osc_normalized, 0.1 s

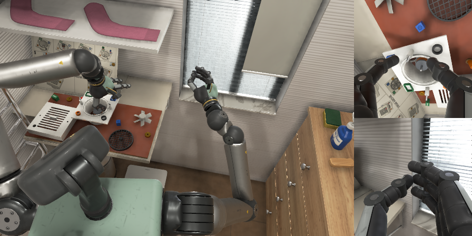R 635 -261 230, 95 30 10, 30 -95 7, 0, tips 0 -8 145, 23 2 146, 0 6 147, -23 2 146. L 539 92 150, 21 -6 -98, -79 58 -20, 41, tips 0 30 145, 23 -103 129, 0 -29 147, -23 -102 129. Base. Camera -184 -181 944, 63 -1 -77, 2 -100 2

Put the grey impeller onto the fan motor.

[0.000, 0.000, 0.000, 0.000, 0.000, 0.000, 1.00, 0.000, 0.000, 0.000, 0.000, 0.000, 0.000, 0.000, 0.000, 0.000, 0.000, 0.000, 0.000, -0.005, -0.077, -0.019, 0.015, -0.004, -0.099, 0.34, 0.000, 0.000, 0.000, 0.000, 0.000, 0.000, 0.000, 0.000, 0.000, 0.000, 0.000, 0.000, 0.000, 0.000, 0.000]
